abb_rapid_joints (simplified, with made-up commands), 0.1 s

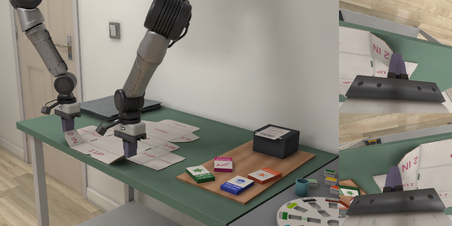R joints -54 22 -45 88 -39 -42 74, -202 -156 850, 0 -1 -100, -2 100 -1, 0. L joints -65 9 -18 88 -31 -27 44, -208 192 849, 0 1 -100, -2 100 1, 0. Torso joints 653. Base. Camera -997 -1097 1339, 69 67 -28, 70 -72 1
T_ROB_R: MoveAbsJ [-53.8,21.6,-45.2,87.5,-39.0,-42.2,74.1], v10, fine, tool0;
T_ROB_R: g_MoveTo 0.0;
T_ROB_L: MoveAbsJ [-64.9,8.8,-18.0,87.7,-30.5,-26.9,44.4], v10, fine, tool0;
T_ROB_L: g_MoveTo 0.0;
Set_torso [652.7];
Set_base [0.0,0.0,0.0];

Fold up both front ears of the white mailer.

T_ROB_R: MoveAbsJ [-54.9,20.1,-46.7,90.4,-40.0,-45.2,73.0], v200, fine, tool0;
T_ROB_R: g_MoveTo 0.4;
T_ROB_L: MoveAbsJ [-66.4,8.6,-21.5,91.2,-34.1,-30.1,48.0], v300, fine, tool0;
T_ROB_L: g_MoveTo 5.0;
Set_base [0.0,-0.2,0.0];
